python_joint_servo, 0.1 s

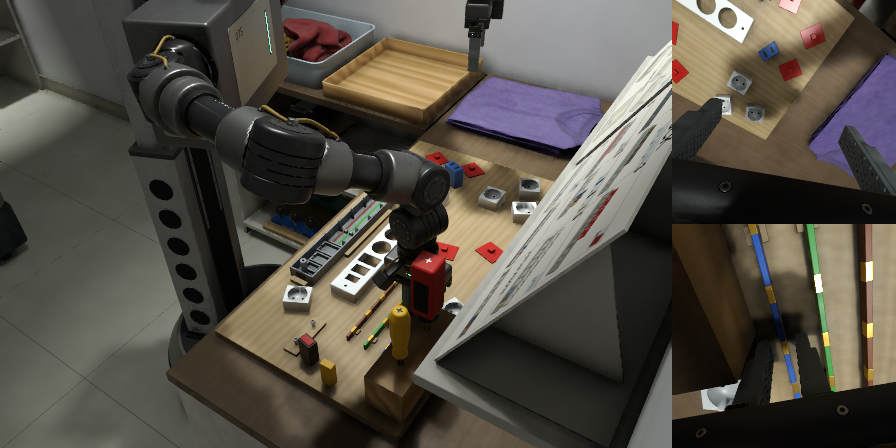R joints 100 40 -125 93 -61 6 72, 541 -356 800, 0 0 -100, -94 35 0, 22. L joints 128 5 -121 76 -74 43 156, 578 111 1088, 0 0 -100, 0 100 0, 110. Torso joints 674. Base. Camera 664 -1133 1659, -25 73 -64, 96 27 -7
right.servo_j([1.738, 0.699, -2.177, 1.617, -1.069, 0.103, 1.259])
right.gripper.move(0.022)
left.servo_j([2.228, 0.091, -2.110, 1.326, -1.295, 0.744, 2.729])
left.gripper.move(0.110)
torso.move(0.674)
base.move(0.000, 0.000, 0.000)

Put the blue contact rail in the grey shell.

right.servo_j([1.737, 0.698, -2.177, 1.615, -1.069, 0.104, 1.257])
right.gripper.move(0.001)
